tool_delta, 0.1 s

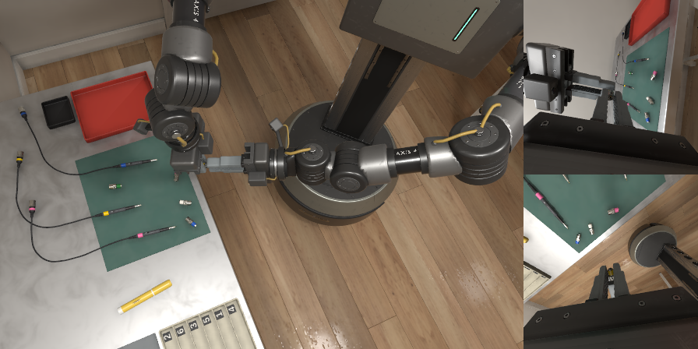R -56 842 376, 21 98 0, 4 -1 100, 11. L -28 843 376, -98 21 3, 21 98 -1, 11. Camera 996, 8 92 39, 100 -9 0

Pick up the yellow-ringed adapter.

R500500500500500500514 L500500500500500500489
